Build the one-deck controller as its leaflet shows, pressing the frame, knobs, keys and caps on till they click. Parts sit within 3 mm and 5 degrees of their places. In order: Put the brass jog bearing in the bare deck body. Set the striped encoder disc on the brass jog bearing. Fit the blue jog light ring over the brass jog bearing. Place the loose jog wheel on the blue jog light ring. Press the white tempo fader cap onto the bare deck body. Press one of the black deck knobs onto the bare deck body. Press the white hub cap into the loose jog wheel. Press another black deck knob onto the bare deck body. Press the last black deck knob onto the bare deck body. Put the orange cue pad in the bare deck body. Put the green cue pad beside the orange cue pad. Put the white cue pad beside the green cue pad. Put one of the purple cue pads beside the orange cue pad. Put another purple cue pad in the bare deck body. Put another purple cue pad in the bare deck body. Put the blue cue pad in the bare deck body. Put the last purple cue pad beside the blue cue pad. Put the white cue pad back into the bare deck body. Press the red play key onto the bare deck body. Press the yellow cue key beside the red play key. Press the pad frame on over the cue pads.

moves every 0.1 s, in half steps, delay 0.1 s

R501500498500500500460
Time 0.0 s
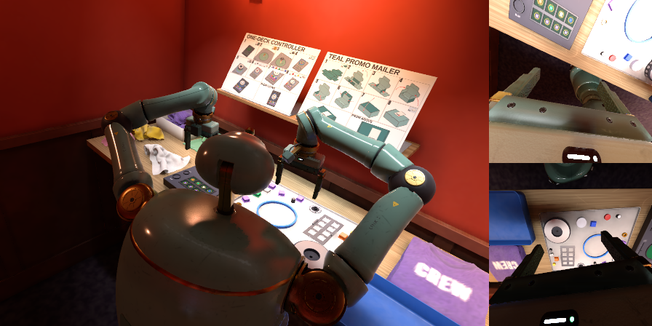C530 R552633443500600501413500549110e600588389 L473640498501600500587499451110e409608473

R501502498500502500460 L494502498
R501506498500508500460 L483506493
R503514497500516500471 L465516486
R508524497500524500500 L445526481
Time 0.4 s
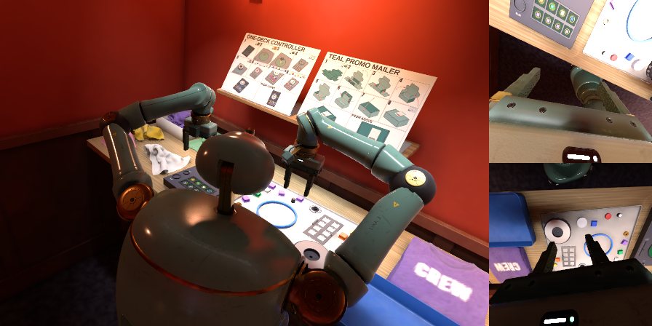C530 R552634443500600501415500553042e601589389 L471641497501600500587499451110e408609472

R510532495500532500500 L430534477
R512536496500536500500 L420538475
R514538497500536500500 L421538476499500502500
R515542495500538500500 L433532478
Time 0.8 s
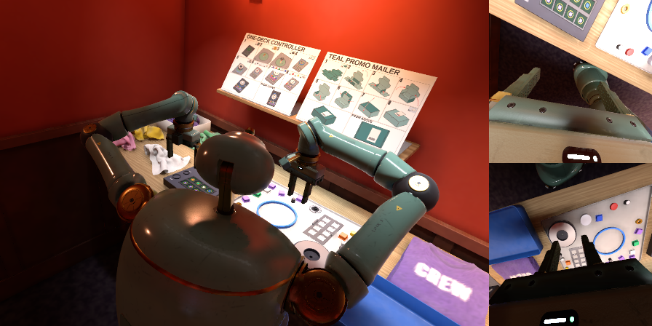C530 R555641442500600501430500571041e604592389 L456649493501600500587499452110e395617466

R515546495500538500500 L453522484
R516548493500538500500 L470514488
R517546496500534500500 L483508493
R515542495500528500500
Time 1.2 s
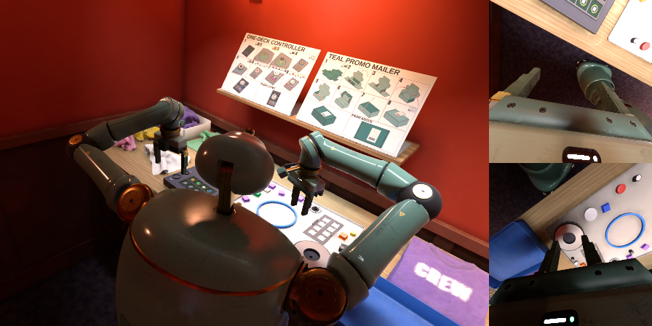C530 R558651441500600500452500588041e608598389 L447653490501600500587499451110e387625459

R512536496500520500500
R509526495500514500500
R505516498
hold
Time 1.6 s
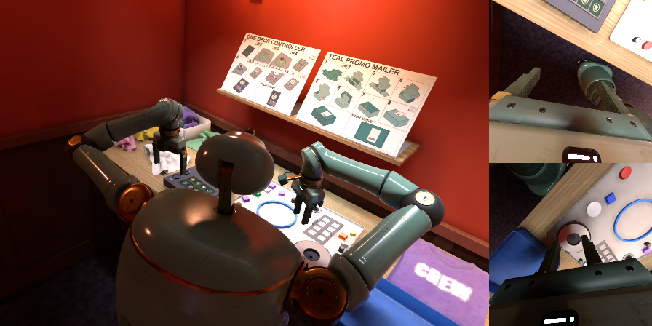C530 R560658441500600500465500593041e611602389 L447653490500600500587500452110e387625459

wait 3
R501498498
hold
L499498497
hold
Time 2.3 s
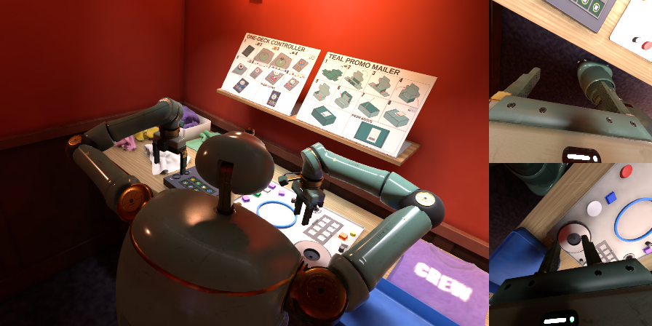C530 R561658441500600500464500593041e612603388 L447653490500600500587500452110e387625459

hold
hold
B501502500
B504508501
B508517502
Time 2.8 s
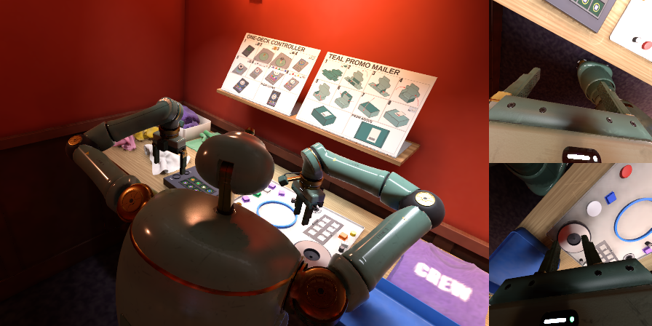C530 R560658441500600500464499593041e611603389 L446653490500600500587500452110e387625459

L497502503500500500500 B511525504
B515532505
B518539506
B521546506
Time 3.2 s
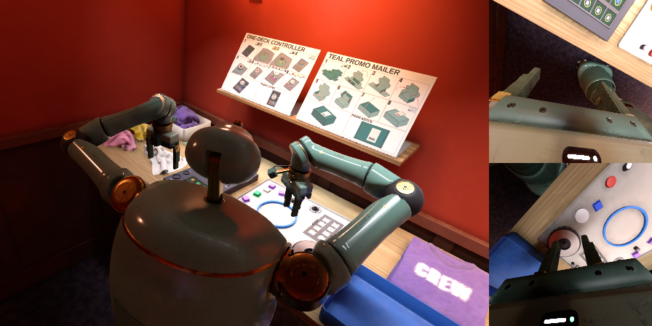C530 R552658452500600500463499593041e605603399 L437653500500600500588500453110e379625467

B523551507
B525555508
R498498499 B526558508
B527560508
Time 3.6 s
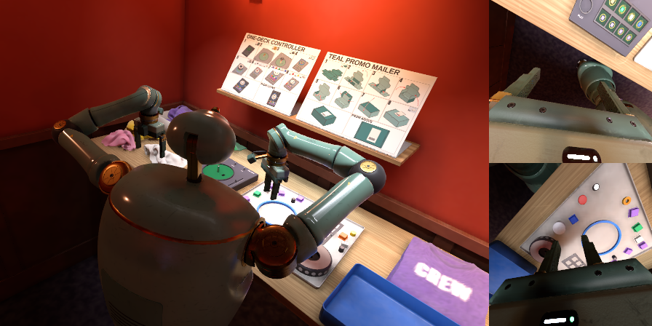C530 R535658473500600500461500592041e590603420 L420653518500600500589500455110e363625483

B527560508
B527558508
B526556508
L503498499 B524553508
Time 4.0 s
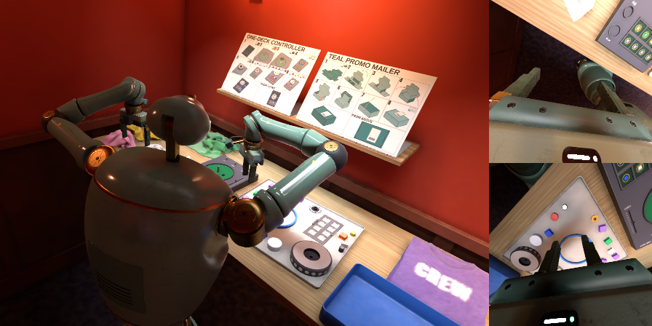C530 R516658496500600500459500591041e573603444 L400653539500600500590500457110e344625502

B522548507
B519542506
B516535505
B513528504
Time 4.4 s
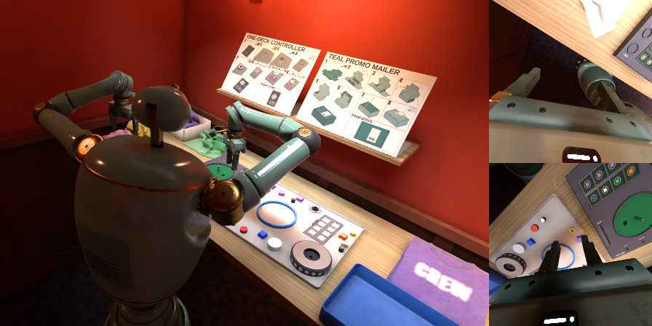C530 R501658514500600500457500590041e557603464 L384653554500600500591500458110e328625517

B509520503
B505511501
hold
hold
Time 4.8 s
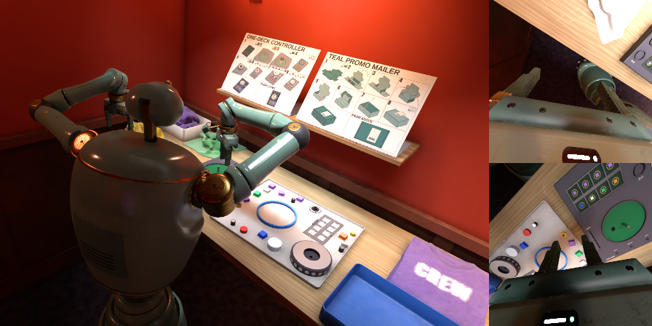C530 R495658520500600500457500590041e551603472 L377654560500600500591500459110e321625524

hold
hold
hold
hold
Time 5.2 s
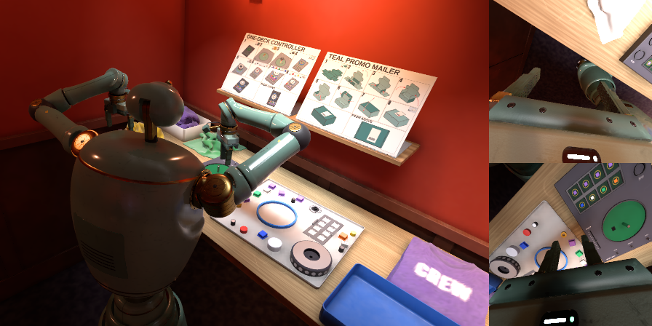C530 R495658520500600500457500590041e551603472 L378653560500600500591500459110e321625524

hold
hold
hold
R500504500 L500504500
R500518500e504522506 L502518501e500512500
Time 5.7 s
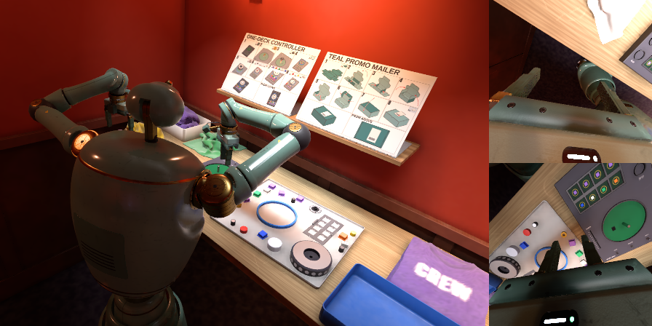C530 R496658520500600500457500590041e551603472 L378653560500600500591500459110e321625524

R502536501e510544513 L502534501e499528502
R502544501e511552515 L501542503e500534500
R500538500e508542512 L500538500e497528497
R497524497e507532509 L498524495e499524497
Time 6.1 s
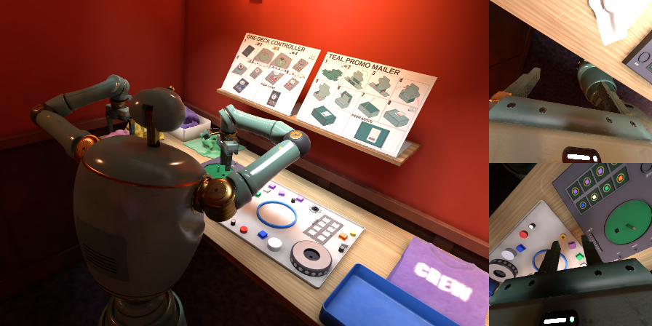C530 R496666521500600500457500590041e552610475 L378661560500600500591500459110e321630524

Re503518503 Le500516500
R499498497
hold
hold
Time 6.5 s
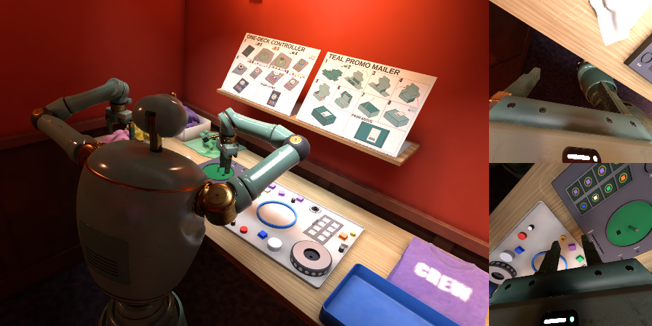C530 R496667520500600500457500590041e553614476 L378663560500600500591500459110e320634524

R501502498
R503504499
R505508498500504500500
R510516497500512500500
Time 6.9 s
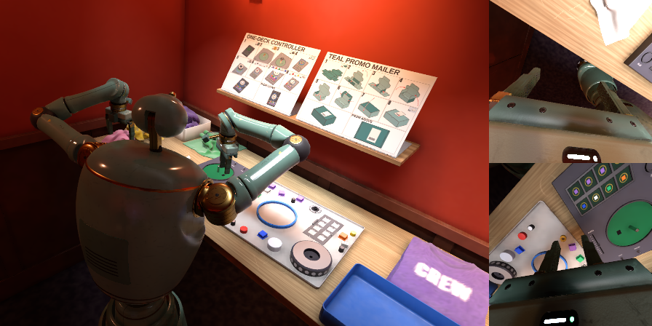C530 R496668520500600500457500590041e553614476 L378663560500600500591500459110e320633524

R519532495500520500500
R528546494500528500500
R535556492500532500500
R538562491500534500500
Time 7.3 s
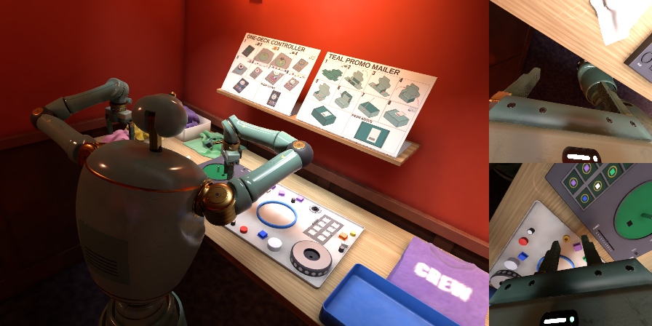C530 R500676519500600500472500596041e557619474 L378663560500600500591500459110e320633524

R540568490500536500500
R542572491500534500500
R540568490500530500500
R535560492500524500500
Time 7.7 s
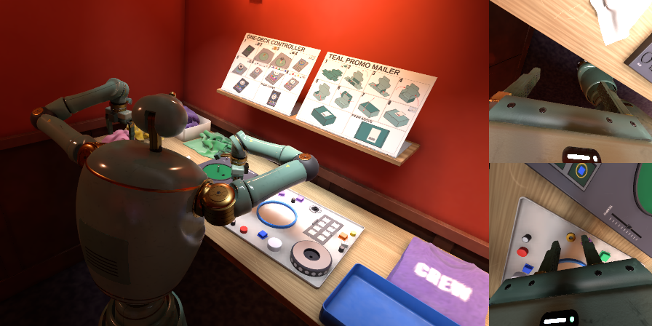C530 R509691518499600500497500600041e563628469 L378663560500600500591500459110e320633524

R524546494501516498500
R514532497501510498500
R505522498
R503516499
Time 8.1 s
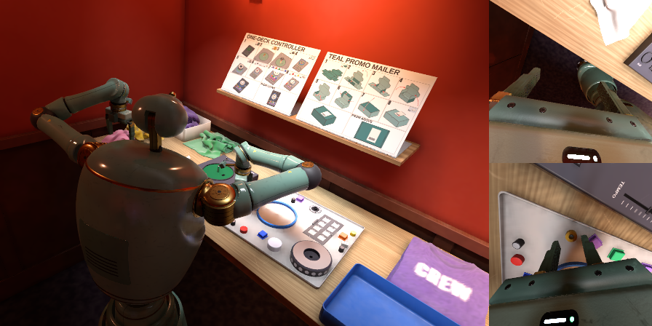C530 R514700517500600500508500600041e565634466 L378663560500600500591500459110e320633524

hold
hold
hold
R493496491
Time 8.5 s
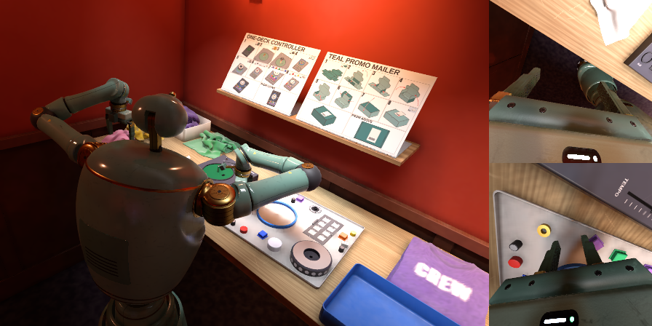C530 R514701517500600500508500600041e566635466 L378663560500600500591500459110e320633524

R488496482
R485496477
R487496478
R491498486
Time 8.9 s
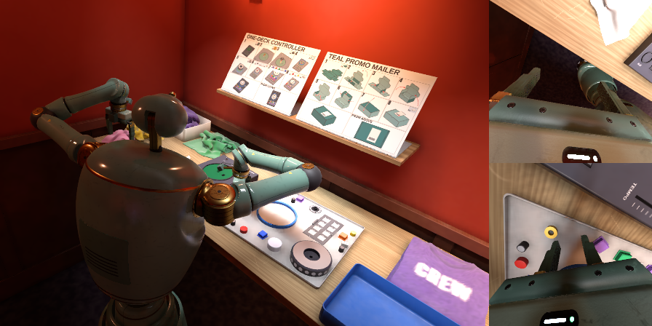C530 R512701513500600500508500600041e566635466 L378663560500600500591500459110e320633524

R496502494
hold
hold
hold
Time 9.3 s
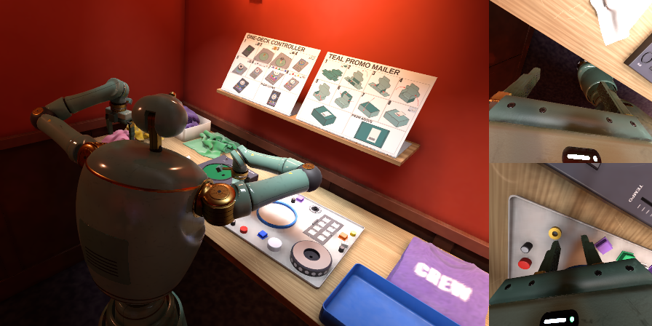C530 R511701512500600500508500600041e566635466 L378663560500600500591500459110e320633524

R497498492
R492498486
R485496477
R481494471
R483496472502500501500
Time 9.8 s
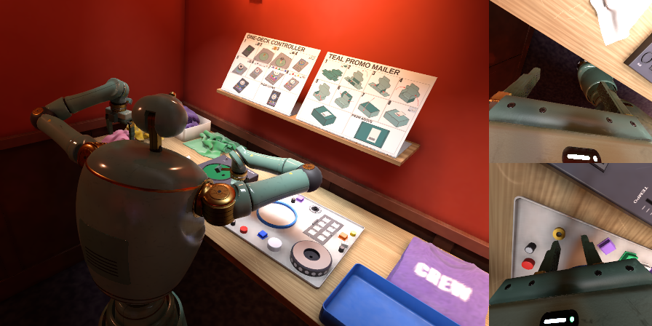C530 R509701509500600500508500600041e566635465 L378663560500600500591500459110e320633524

R487500478
R492504488
R497504497
hold
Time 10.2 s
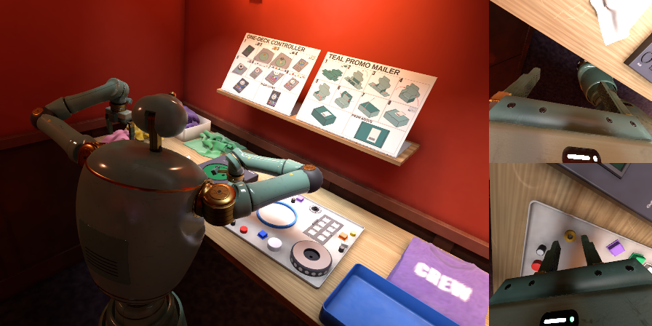C530 R506701505500600501508499600041e567635465 L378663560500600500591500459110e320633524

hold
R501500498
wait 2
R501506498
R501512498
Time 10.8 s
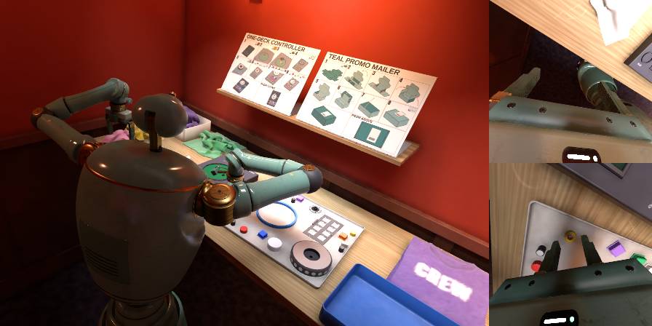C530 R507701505500600501508499600041e567636465 L378663560500600500591500459110e320633524

R501520498
R500526500
R498524499
R498516499
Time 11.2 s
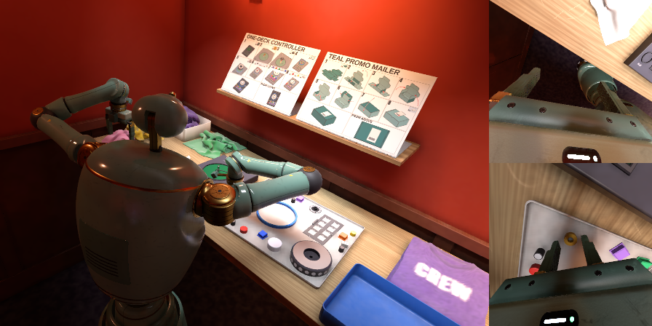C530 R507705505500600501508499600041e567638465 L378663560500600500591500459110e320633524

R501510498
R501508498
hold
hold
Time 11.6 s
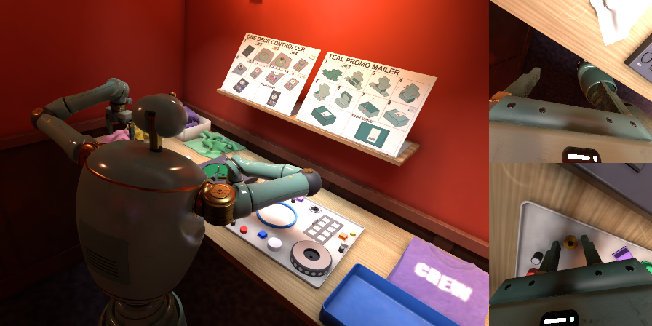C530 R507708505500600501508499600041e567640465 L378663560500600500591500459110e320633524

R500498500500500500460
hold
hold
hold
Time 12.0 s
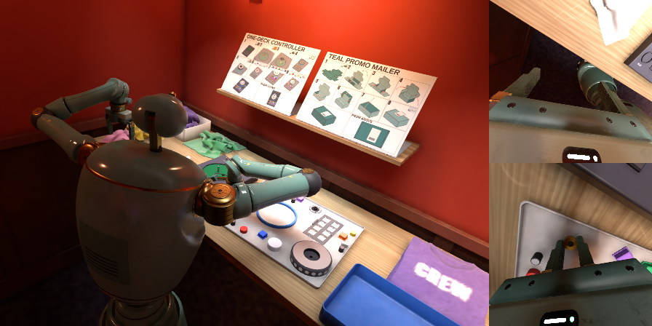C530 R507708505500600501508499600025e567640465 L378663560500600500591500459110e320633524

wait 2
R498494499
R497486501
R496470511
R492456527
R485452554
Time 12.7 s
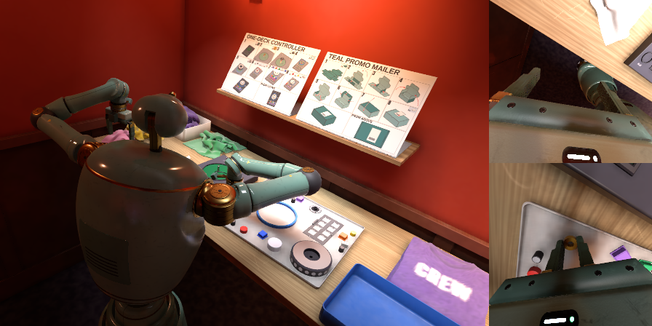C530 R506705506500600501508499600025e566638466 L378663560500600500591500459110e320633524

R478456579
R472460592
R470464593
R471468596
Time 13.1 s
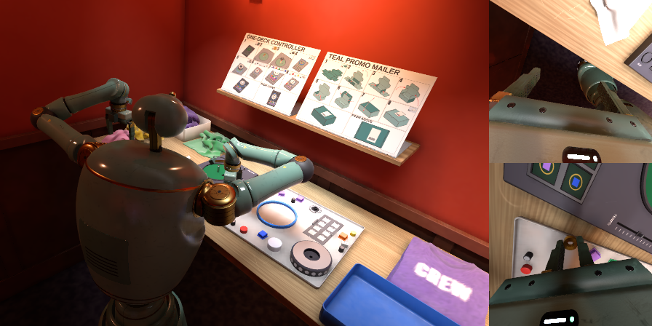C530 R502696521500600500508500600025e559633476 L378663560500600500591500459110e321633524

R470474598
R470476598
R470474598502500501500
R472474599
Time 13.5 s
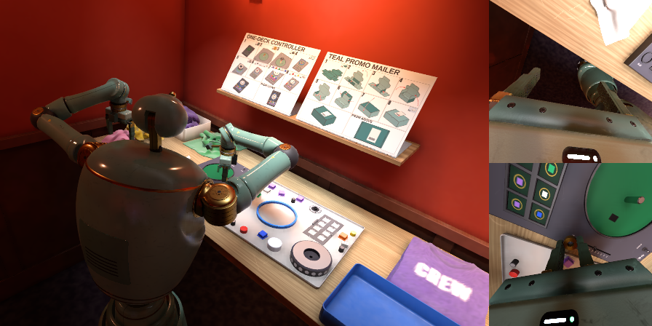C530 R496690541499600500508500600025e547629490 L378663560500600500591500459110e321633524

R473476597
R475480587
R480484574
R487498549
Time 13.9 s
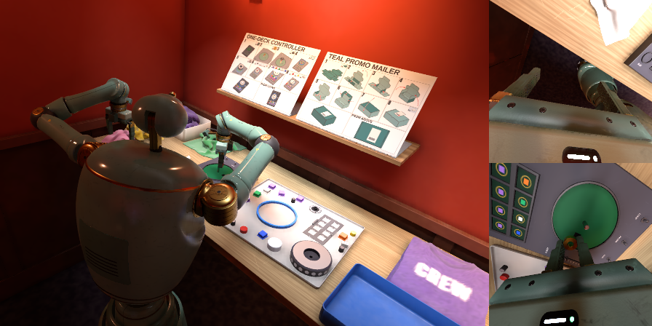C530 R490685561499600499508501600025e530627500 L378663560500600500591500459110e321633524

R494512526
R500518511
R500514504
R500510500
